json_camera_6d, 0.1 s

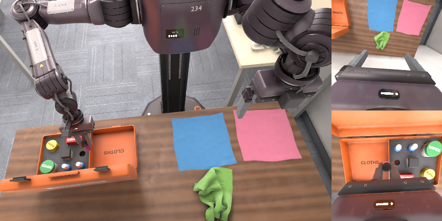R -313 131 877, 8 76 64, -98 17 -8, 21. L 230 -2 514, 2 51 86, 99 -11 4, 110. Base. Camera 939, -2 -51 -86
{"right": {"position": [-0.313, 0.131, 0.877], "rotation": [0.167, 0.623, -0.764, -0.983, 0.167, -0.078], "gripper": 0.021}, "left": {"position": [0.230, -0.002, 0.514], "rotation": [-0.118, -0.856, 0.504, 0.993, -0.111, 0.044], "gripper": 0.110}, "base": [0.000, 0.000, 0.000]}

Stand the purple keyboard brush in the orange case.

{"right": {"position": [-0.346, 0.140, 0.879], "rotation": [0.118, 0.631, -0.767, -0.991, 0.123, -0.051], "gripper": 0.019}, "left": {"position": [0.230, -0.002, 0.514], "rotation": [-0.118, -0.856, 0.503, 0.993, -0.112, 0.044], "gripper": 0.110}, "base": [0.000, 0.000, 0.000]}
